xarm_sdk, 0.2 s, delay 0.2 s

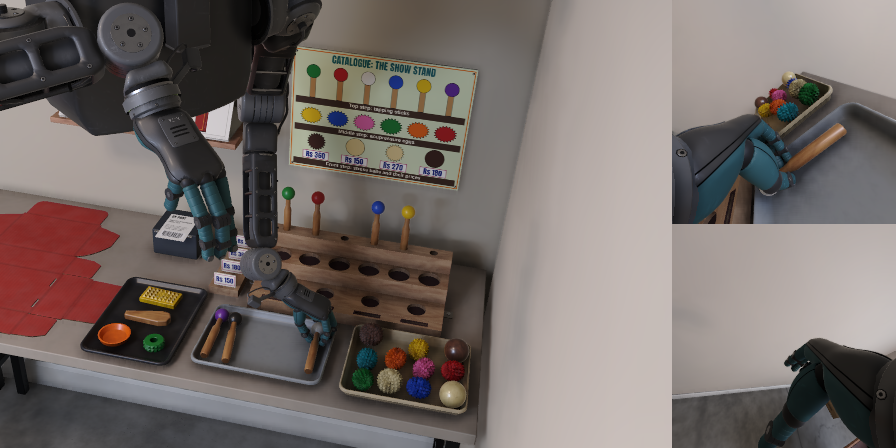R 422 -201 668, 0 0 -100, 100 0 0, 96, tips 15 -12 123, 21 106 124, 4 106 125, -13 107 122. L 123 299 22, 6 16 -99, -80 -58 -14, 15, tips 15 -32 125, 22 -62 126, 5 -61 125, -10 -40 66. Base. Camera 1091 -641 1170, -60 60 -53, 68 73 7
right.set_servo_cartesian([421.8, -200.5, 667.7, -180.0, 0.0, 90.0])
right.set_gripper_position(850)
right.move_thumb(14.9, -12.0, 123.1)
right.move_index(21.1, 105.7, 124.2)
right.move_middle(3.9, 106.3, 125.3)
right.move_ring(-12.5, 106.7, 121.6)
left.set_servo_cartesian([123.2, 299.4, 22.4, -171.6, 5.2, -53.4])
left.set_gripper_position(129)
left.move_thumb(15.0, -32.1, 125.0)
left.move_index(22.3, -61.8, 125.5)
left.move_middle(5.4, -61.4, 125.1)
left.move_ring(-9.9, -40.3, 66.1)
base.move(0.0, 0.0, 0.0)

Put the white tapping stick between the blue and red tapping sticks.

left.set_gripper_position(0)
left.move_thumb(15.2, -39.4, 123.7)
left.move_index(21.3, -59.8, 125.5)
left.move_middle(4.0, -57.2, 125.1)
left.move_ring(-9.9, -40.3, 65.7)
base.move(-0.2, -0.1, 0.0)
